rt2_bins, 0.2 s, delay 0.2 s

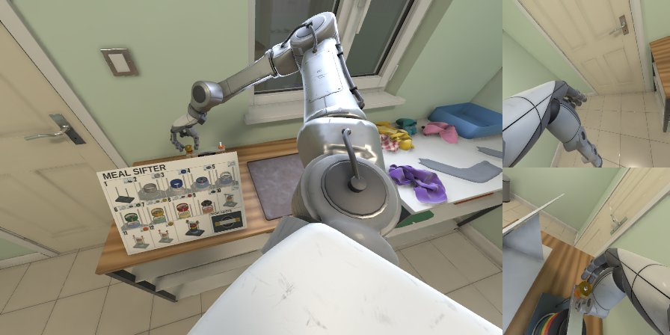R 636 -325 206, 0 0 -100, 79 61 0, 40, tips 14 23 134, 26 79 136, 7 79 135, -11 45 66. L 490 449 372, 0 0 -100, -100 0 0, 104, tips 9 10 133, 25 -112 135, 6 -113 135, -11 -113 131. Base. Head -51 45. Camera 105 -63 627, 44 -55 -71, -78 -62 0

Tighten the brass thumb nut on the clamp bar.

0 128 129 128 127 130 184 156 128 128 128 128 128 128 128 128 128 128 128 128 128 128 128 128 128 128 0 128 128 128 128 128 128 128 128 128 128 128 128 128 128 128 128 128
